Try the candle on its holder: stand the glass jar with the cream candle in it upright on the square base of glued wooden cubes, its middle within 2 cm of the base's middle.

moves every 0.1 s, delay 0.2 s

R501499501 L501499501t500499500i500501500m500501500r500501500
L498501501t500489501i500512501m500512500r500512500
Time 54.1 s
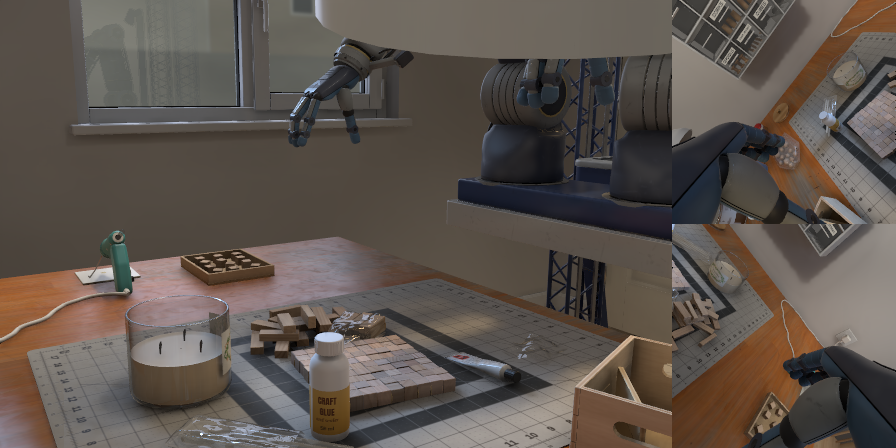C511 R495512505500600500414500450080t513490603i518589604m503590605r489590602e570405532 L551496396500600500586500551081t513510603i518411604m503411605r489410602e609405466

L492503502500499500500t500488501i500514501r500512500
L482507505500498500500t500486500i500513500m500512500r500511500
R501499500 L472512508500497500500t500488500i500511500m500512500r500512500
L464516509500496500500t500487500i500512500m500512500r500512500
L458519511500496501500t500487500i500512500m500512500r500512500
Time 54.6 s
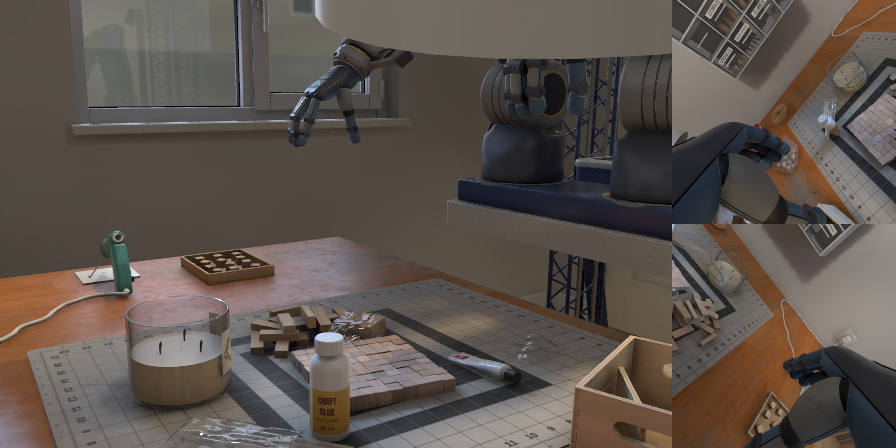C511 R495512506500600500414500450080t513490603i518589604m503590605r489590602e570405532 L545499398500600500585500552058t513496604i518427605m503424605r489423602e607406464

L455521512500496501500t500498500i500501500m500503500r500507500
L454520511499495500500t501490498i500504499m500502499r500506500
L453520512498495501500t500497500i500504500m500505500r500505500
L453520512497496504500m500505500
L455520511496497506500t499499501m500504500
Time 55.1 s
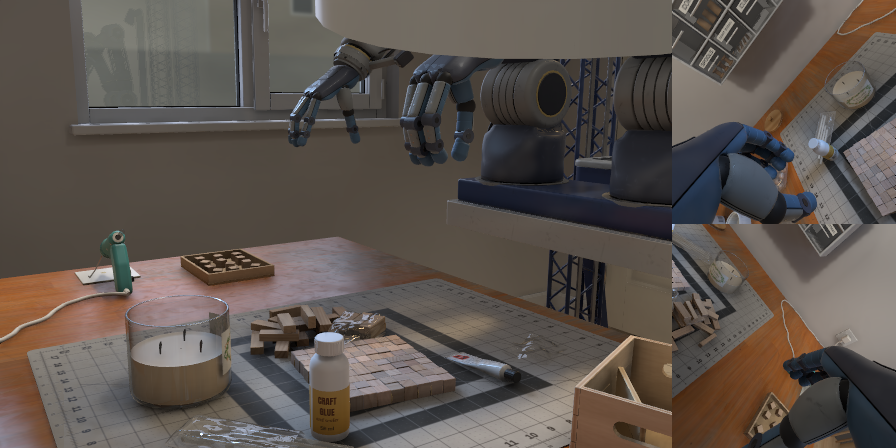C511 R496512505500600500414500450080t513490603i518589604m503590605r489590602e570405532 L520511403500600500580500559033t513482604i518438605m503435605r490438602e591410458

L455520512495499507500t500490498i500506499m500502499
L455521513494500508500t502478493i500512496m500506498
L455521512493500509500t500501500i500499500m500501500
L455521512493500509500
L456522512494500508500
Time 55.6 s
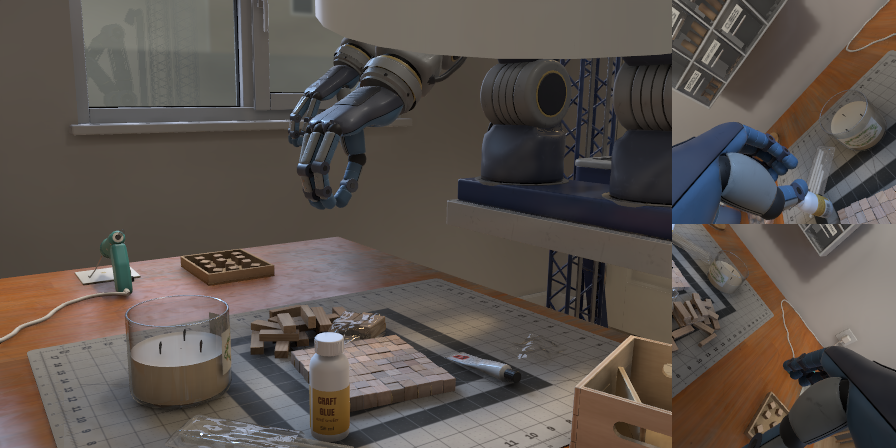C511 R496512505500600500414500450080t513490603i518589604m503590605r489590602e570405532 L494523410488599491578515561009t514468601i518449603m503443604r490441602e573419452

L459524511494500508500
L464525510494500508500
L472523508495500506500e475529492
L480521506497501504500
L487517504
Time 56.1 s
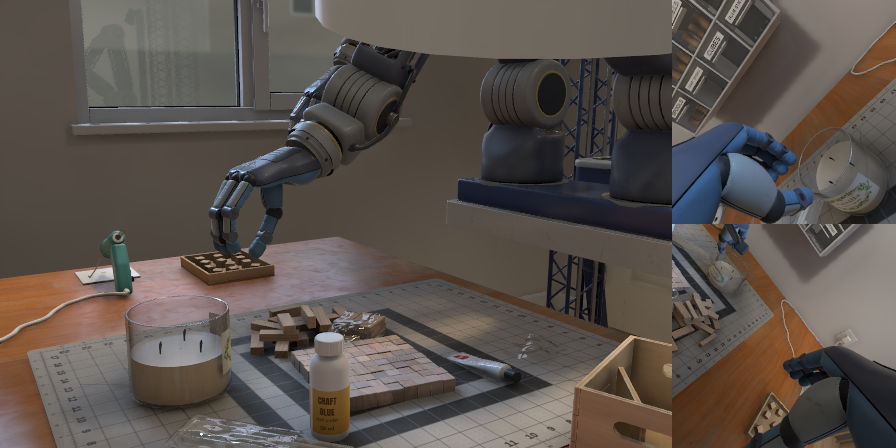C511 R495512505500600500414500450080t513490603i518589604m503590605r489590602e570405532 L471536415475595480574533559025t512479604i518442605m503441605r490441602e555435447

L492511503499500501500
L496505501
hold
L501500500
hold
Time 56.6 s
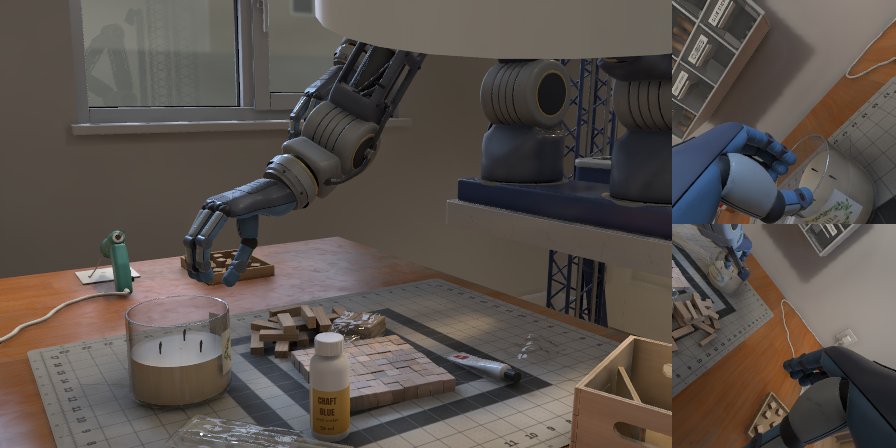C511 R496512505500600500414500450080t513490603i518589604m503590605r489590602e570405532 L465543416472593477573536558025t512479604i518442605m503441605r490441602e548444446

hold
hold
hold
L502498501
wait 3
L501504501
L501510501
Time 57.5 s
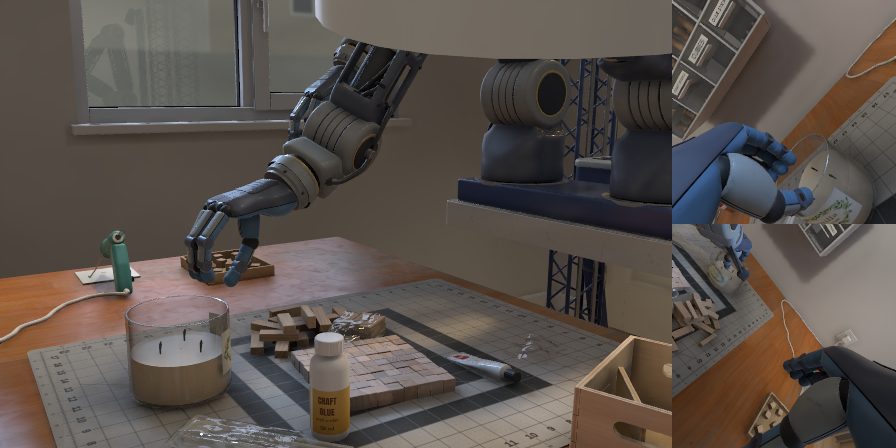C511 R496512505500600500414500450080t513490603i518589604m503590605r489590602e570405532 L466543416472593478573536558025t512479604i518442605m503441605r490441602e548444446

L501517501
L501522500
L501522500
L501518500
L501512500
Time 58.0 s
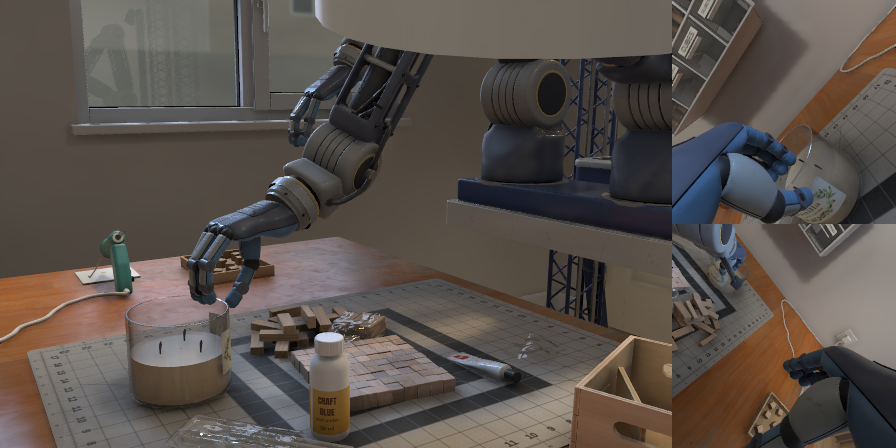C511 R496512505500600500414500450080t513490603i518589604m503590605r489590602e570405532 L466551417472593478573536558025t512480604i518442605m503441605r490441602e545449444

L501506501
L501502501
hold
hold
Lt500495500i500504500m500504500r500505500
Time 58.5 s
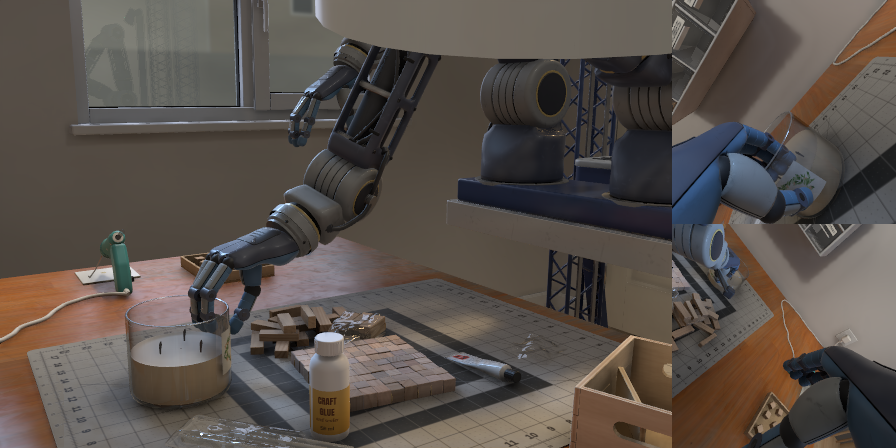C511 R496512505500600500414500450080t513490603i518589604m503590605r489590602e570405532 L466557417472593478573536558025t512480604i518442605m503441605r490441602e543454443

hold
Li500505500m500504500r500505500
Lt500497500i500505500m500504500r500505500
Lt500497500i500505500m500504500r500505500
Lt500497500i500505500m500504500r500506500
Lt500497500i500505500m500504500r500506500
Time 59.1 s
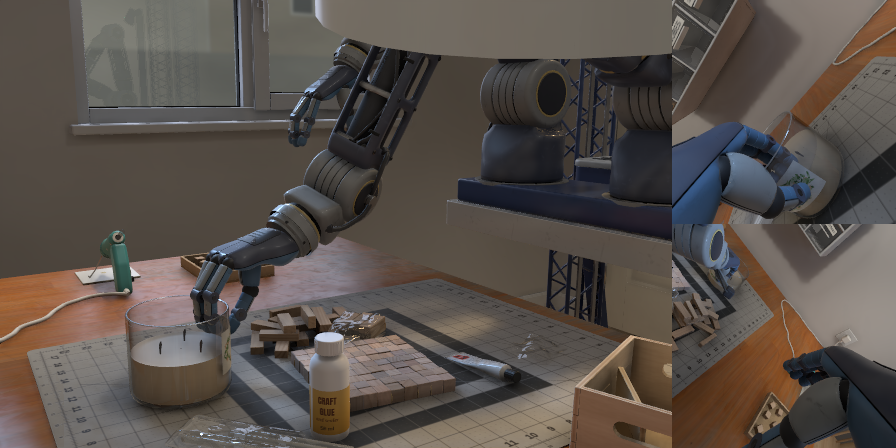C511 R496512505500600500414500450080t513490603i518589604m503590605r489590602e570405532 L466557417472593478573536558015t513475604i518447605m503446605r490447602e543454443

Lt500497500i500505500m500504500r500506500
Lt500496500i500505500m500504500r500500499
Lt500496500i500501499m500504500
Lt500501500i500500499m500505500
Lm500505500
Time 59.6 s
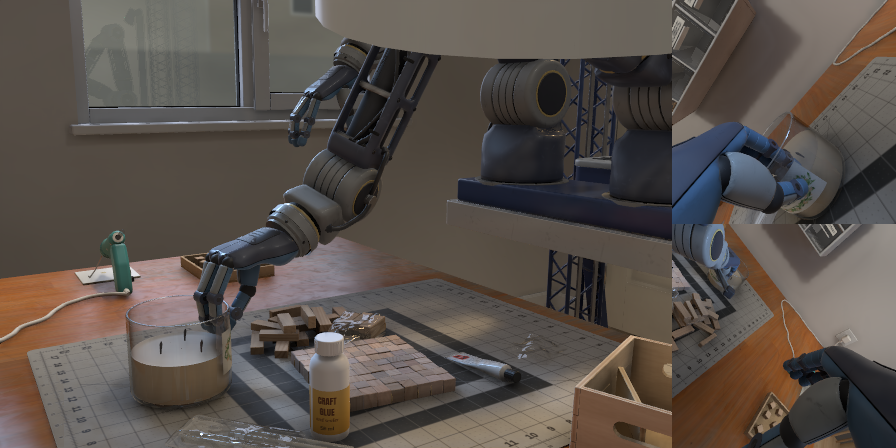C511 R495512505500600500414500450080t513490603i518589604m503590605r489590602e570405532 L466557416472593477573536558005t513470604i518453606m504453605r489453603e543454443

Lt501488496i499509497m500502498r500502499
Lt503476490i499516494m500505496r500503499
Lt504469483i499520491m501507495r501504499
Lt504471484
L500497500t503471484r501504498
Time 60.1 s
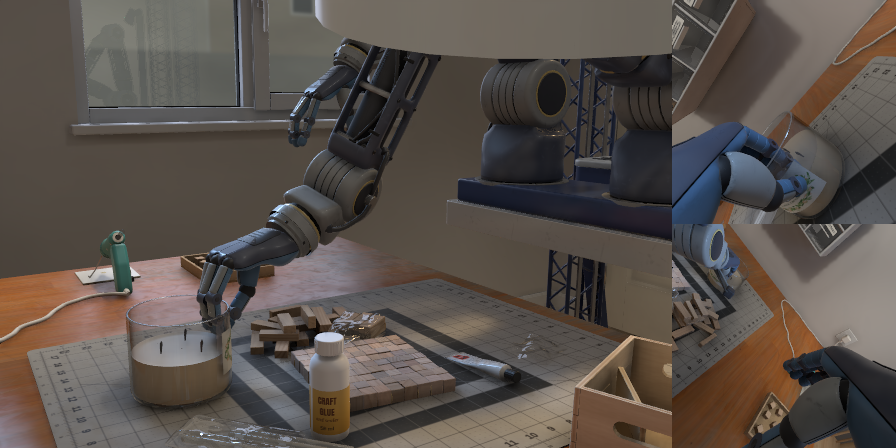C511 R496512505500600500414500450080t513490603i518589604m503590605r489590602e570405532 L466557417472593478573536558000t513468604i518454605m503456604r489452602e543454443

L500494500t501478490i499516493m500506497
L501490500t501479490i500515493m499505497r500503499
L502482500t502475488i499517492m499506497
L502476500t503472485i499518491
L504472501t503470484m501507496r500505498
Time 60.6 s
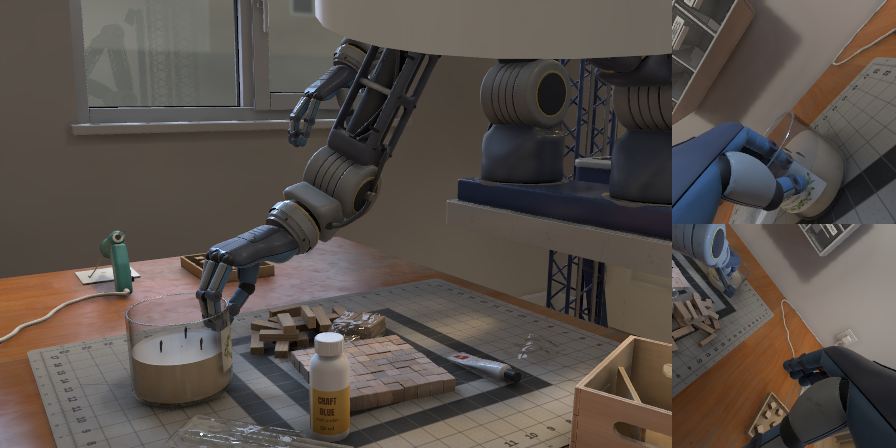C511 R495512505500600500414500450080t513490603i518589604m503590605r489590602e570405532 L466556417472594478573535558000t514467604i517455605m504456604r490452602e543452443

L506475502t503471484
L506481501
L504488500
L503493500
hold
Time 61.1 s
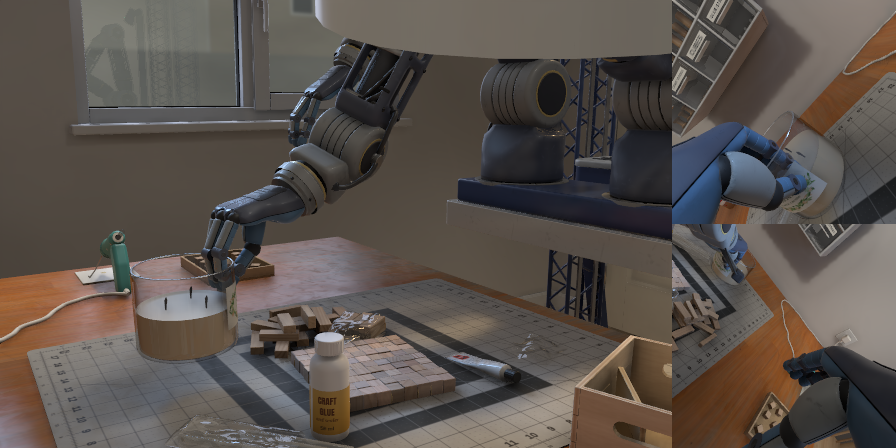C511 R496512505500600500414500450080t513490603i518589604m503590605r489590602e570405532 L468544417472594478573535558000t514467604i517455605m504456604r489452602e548443446

hold
L500497500
L501497500499500501500
L505497501499499501500
L510497502499498502500
L518497504499497502500
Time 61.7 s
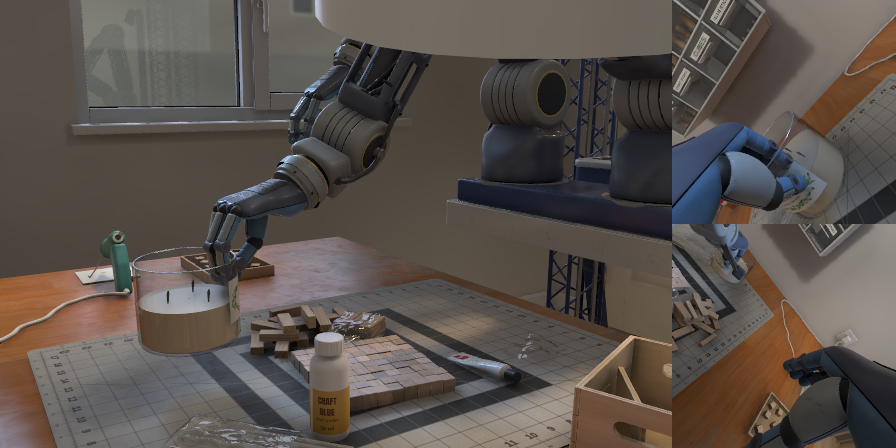C511 R495512505500600500414500450080t513490603i518589604m503590605r489590602e570405532 L468543417472594478573535558000t514467604i517455605m504456604r489452602e549442446

L525497506499496501500t502471484i499519491m499506497r501506498e507492499
L533497507498494502500
L540498508498492502500
L544498509498492501500
L545497510499492501500
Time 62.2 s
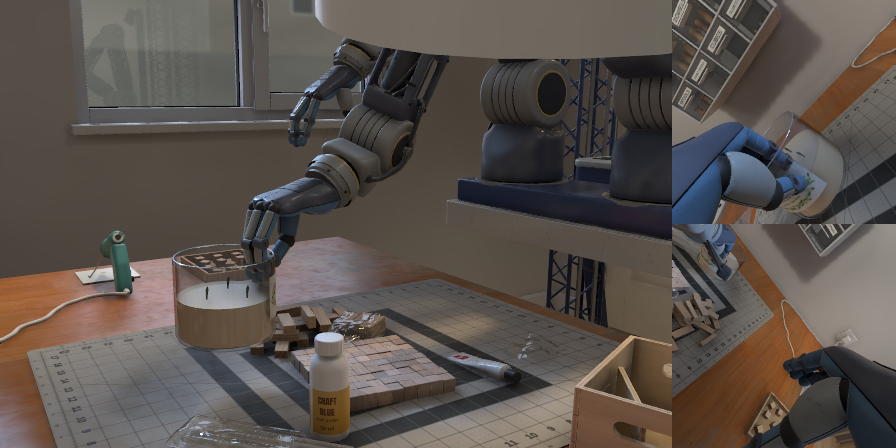C511 R496512505500600500414500450080t513490603i518589604m503590605r489590602e570405532 L479543419472593475568538563000t513467604i517456605m503456605r489453602e552438446

L545498509499492501500
L543499509499492501500
L538505508499493500500
L530511506499494500500
L519516504
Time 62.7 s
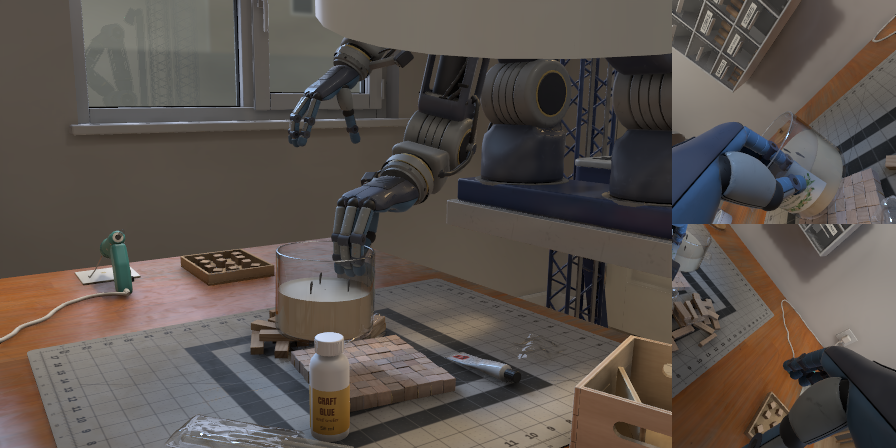C511 R496512505500600500414500450080t513490603i518589604m503590605r489590602e570405532 L504543424475592470557539572000t513467604i517456605m503457604r490453602e556433449

L510516502t502471484i499519490m501504498
L504513501
L501508501
L501504501
L501501500
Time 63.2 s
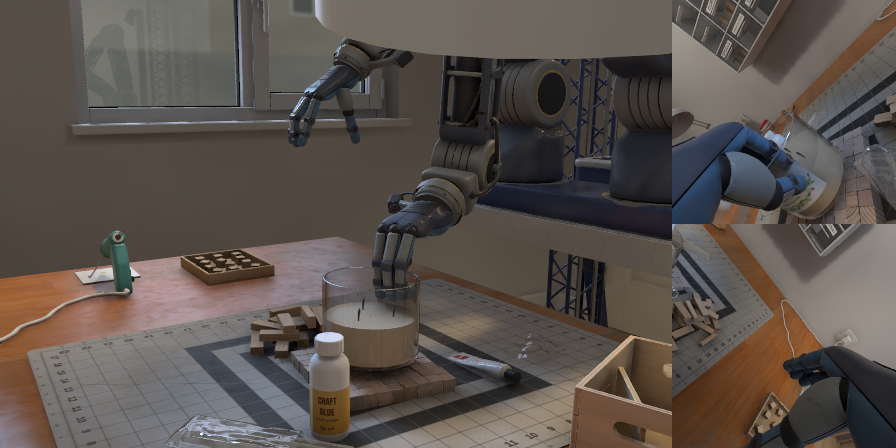C511 R495512505500600500414500450080t513490603i518589604m503590605r489590602e570405532 L513551425477592469554539575000t513467604i518456605m503456605r490453602e551439448

L501500500e500503496
Lt501471484r501507497
hold
hold
L500501500500500500500t500477489i498514493m500503498r500505498
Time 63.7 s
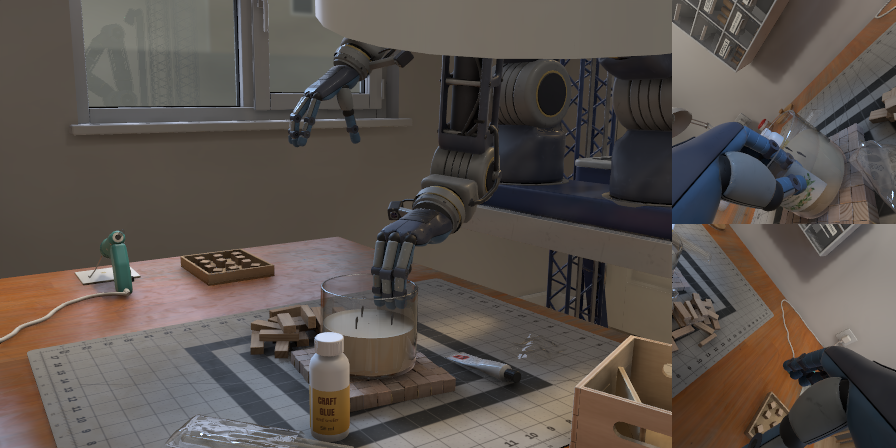C511 R496512505500600500414500450080t513490603i518589604m503590605r489590602e570405532 L513553425477592468554539575000t513467604i518456605m503456605r490453602e550441447

Lt500492497i499505498m500501499r500502499
Lt500501500i499499500m500499500r500499500
L501501501t500503500i499497500m500497500r500497500
Lt500505500i500495500m500495500r500496500
Lt499513500i500486500m500487500r500487500
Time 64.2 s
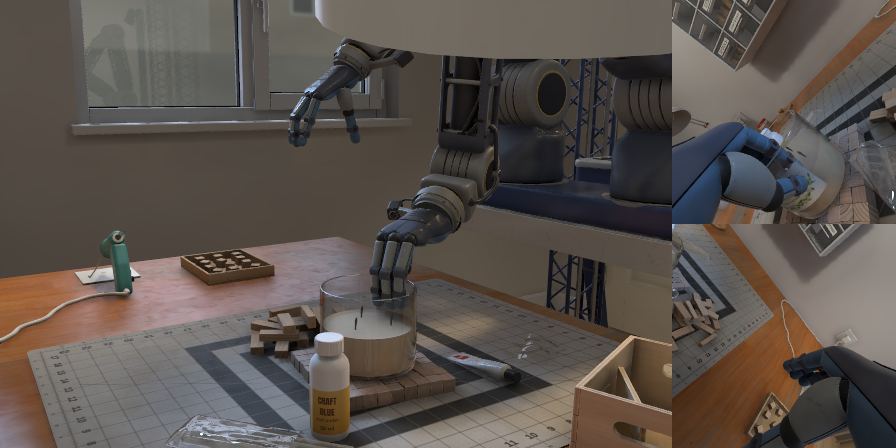C511 R496512505500600500414500450080t513490603i518589604m503590605r489590602e570405532 L513553425477592469554539575001t513469604i519455605m503455605r490452602e550441446

Lt499511500i499486499r500491500
Lt499506501i499492500
Lt500501500
hold
L501498500i500501500
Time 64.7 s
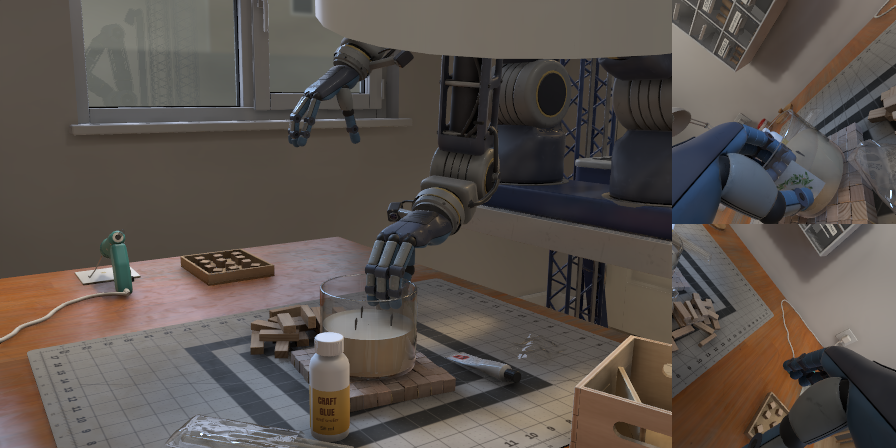C511 R495512505500600500414500450080t513490603i518589604m503590605r489590602e570405532 L513553425477592468554539575027t512481604i518440605m503442605r490440603e550441446

L501492500
L501485501
L502474501
L504463501
L508457500
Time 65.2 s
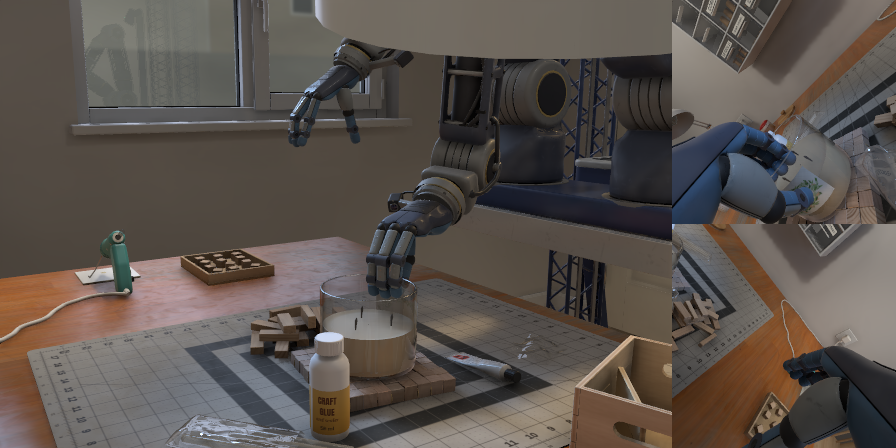C511 R495512505500600500414500450080t513490603i518589604m503590605r489590602e570405532 L513549425477592468554539575026t513480604i518441605m503442605r490440603e552438447

L512458501
L515465501
L514474501
L511482501
L508489501
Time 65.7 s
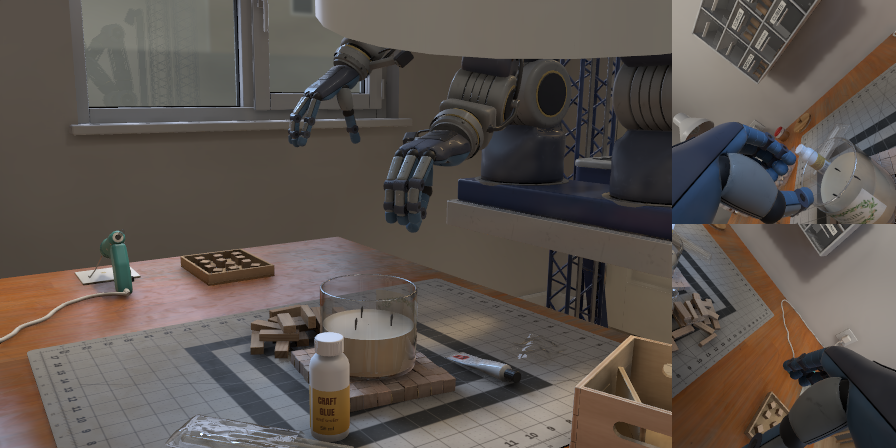C511 R496512505500600500414500450080t513490603i518589604m503590605r489590602e570405532 L518529426477592468554539575026t513480604i518441605m503442605r490440603e570420455

L504495500
hold
L501498500
hold
hold
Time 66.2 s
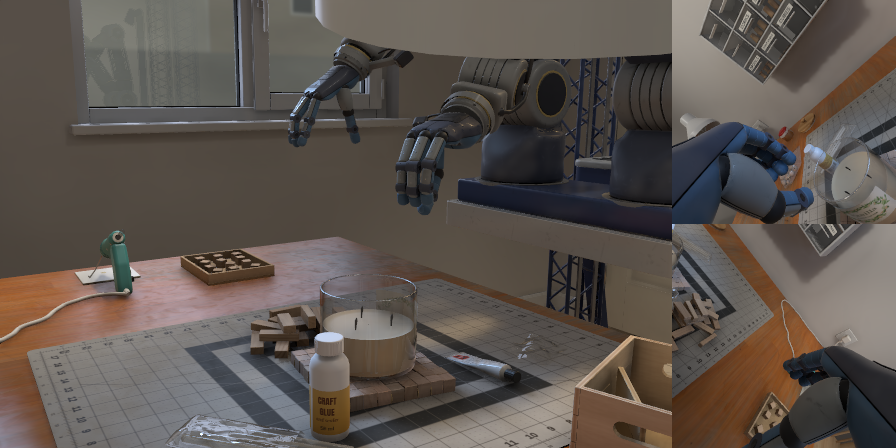C511 R495512505500600500414500450080t513490603i518589604m503590605r489590602e570405532 L521525426477592469554539575026t513480604i518441605m503442605r490440603e576416458

hold
hold
hold
hold
hold
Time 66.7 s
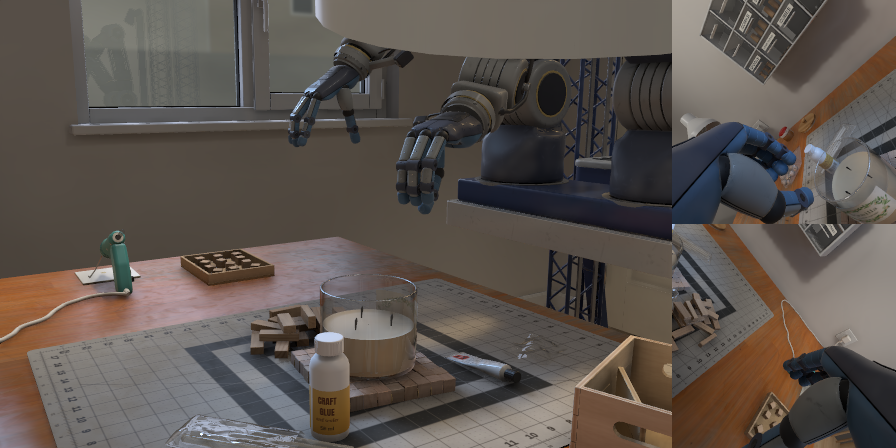C511 R496512505500600500414500450080t513490603i518589604m503590605r489590602e570405532 L521525426477592468554539575026t513480604i518441605m503442605r490440603e576416458

hold
hold
hold
hold
hold
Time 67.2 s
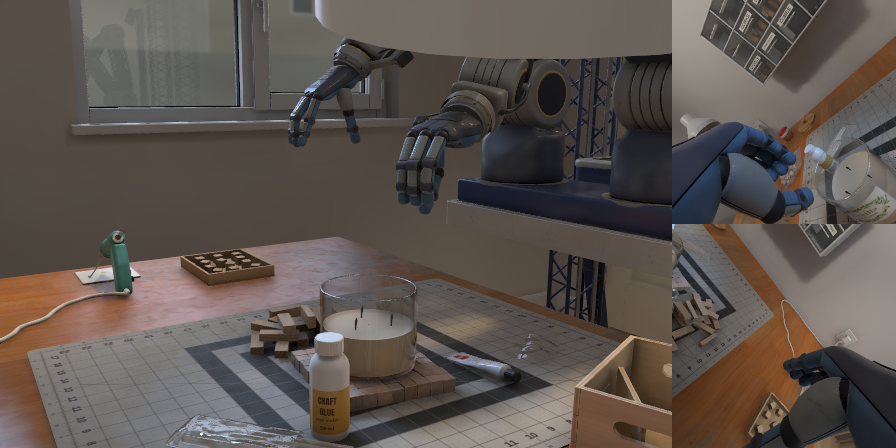C511 R496512505500600500414500450080t513490603i518589604m503590605r489590602e570405532 L521525426477592468554539575026t513480604i518441605m503442605r490440603e576416458

done
